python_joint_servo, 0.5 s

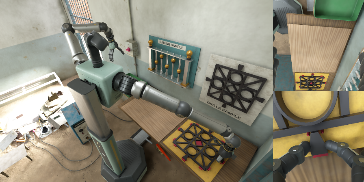R joints 45 67 -121 16 -28 54 100, 255 -843 27, 1 1 -100, 93 -36 0, 21, tips 0 -21 144, 23 77 145, 0 18 146, -23 78 145. L joints -18 135 40 119 -64 45 -34, 444 244 488, 5 -17 -98, 98 -17 8, 126, tips 0 76 145, 23 -74 147, 0 -74 147, -23 -74 147. Torso joints 840. Base. Camera -403 -732 1058, 57 53 -63, 61 -78 -10
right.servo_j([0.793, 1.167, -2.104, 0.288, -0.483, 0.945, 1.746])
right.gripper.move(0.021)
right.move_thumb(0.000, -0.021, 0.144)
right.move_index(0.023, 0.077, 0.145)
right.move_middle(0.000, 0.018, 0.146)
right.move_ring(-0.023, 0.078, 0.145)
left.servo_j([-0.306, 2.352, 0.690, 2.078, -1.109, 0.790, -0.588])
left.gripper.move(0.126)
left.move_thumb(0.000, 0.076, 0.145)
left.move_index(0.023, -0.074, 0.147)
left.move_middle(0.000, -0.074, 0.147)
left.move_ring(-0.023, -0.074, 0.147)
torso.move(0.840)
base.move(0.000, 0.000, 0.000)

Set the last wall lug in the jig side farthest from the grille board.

right.servo_j([0.761, 1.148, -2.117, 0.252, -0.428, 0.973, 1.799])
right.gripper.move(0.006)
right.move_thumb(0.000, -0.007, 0.139)
right.move_index(0.023, 0.078, 0.145)
right.move_middle(0.000, -0.004, 0.137)
left.servo_j([-0.308, 2.355, 0.693, 2.077, -1.107, 0.791, -0.585])
